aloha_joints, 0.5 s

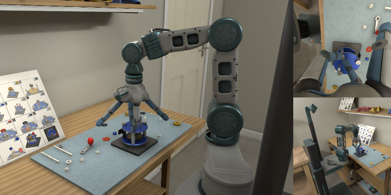R joints 62 -84 -1 113 -1 68 62, 424 -28 112, 0 0 -100, 78 -63 0, 10, tips 0 -15 157, 124 0 138, 0 14 157, -124 0 139. Torso joints 521. Base. Camera -105 641 507, 55 -77 -32, -81 -58 2
[1.085, -1.474, -0.022, 1.970, -0.009, 1.193, 1.082, 0.06, 0.000, -0.015, 0.157, 0.124, 0.000, 0.138, 0.000, 0.014, 0.157, -0.124, 0.000, 0.139, 0.521, 0.000, 0.000, 0.000]

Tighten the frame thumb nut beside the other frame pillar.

[1.070, -1.463, -0.031, 1.981, 0.002, 1.190, -0.126, 0.05, 0.000, -0.013, 0.157, 0.124, 0.000, 0.139, 0.000, 0.012, 0.157, -0.124, 0.000, 0.139, 0.521, 0.000, 0.000, 0.000]
